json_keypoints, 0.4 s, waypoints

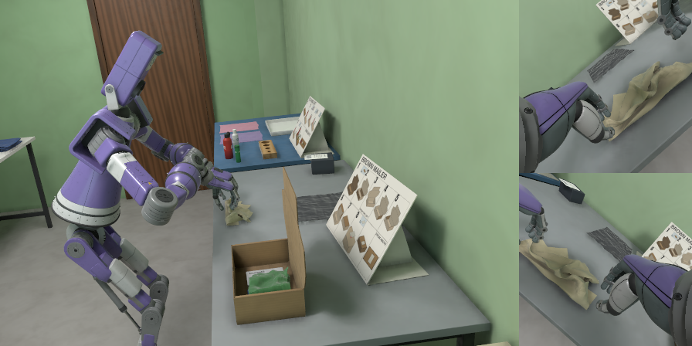R 433 -81 86, 3 1 -100, 98 18 4, 22, tips 15 28 125, 21 66 125, 4 66 125, -13 66 122. L 437 138 42, 14 -2 -99, -98 17 -14, 20, tips 15 -29 124, 21 -64 125, 4 -64 126, -12 -65 122. Base. Camera 492 -1744 779, 5 94 -33, 99 -8 -9
{"right": {"points": [428.7, -82.4, 206.4, 412.1, -85.0, 85.7, 453.7, -77.3, 87.2], "thumb": [14.9, 28.5, 124.6], "index": [20.7, 66.1, 125.0], "middle": [3.9, 65.6, 125.2], "ring": [-12.6, 65.5, 121.7]}, "left": {"points": [420.1, 140.7, 160.6, 416.9, 141.4, 38.9, 456.3, 134.7, 44.5], "thumb": [15.0, -28.9, 124.1], "index": [21.3, -64.1, 125.4], "middle": [3.9, -64.4, 125.7], "ring": [-12.3, -65.1, 121.5]}, "base": [0.0, 0.0, 0.000]}

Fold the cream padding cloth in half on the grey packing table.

{"right": {"points": [440.3, -79.0, 195.6, 426.6, -81.6, 75.1, 461.2, -76.1, 76.1], "thumb": [15.0, 31.0, 124.4], "index": [20.8, 65.7, 125.0], "middle": [3.9, 63.1, 125.2], "ring": [-12.6, 63.7, 121.6]}, "left": {"points": [423.5, 143.5, 178.1, 417.8, 144.2, 56.6, 457.8, 138.5, 61.4], "thumb": [14.9, -28.7, 124.1], "index": [21.3, -64.5, 125.6], "middle": [3.9, -65.2, 125.2], "ring": [-12.4, -65.3, 121.6]}, "base": [0.0, -0.2, 0.000]}
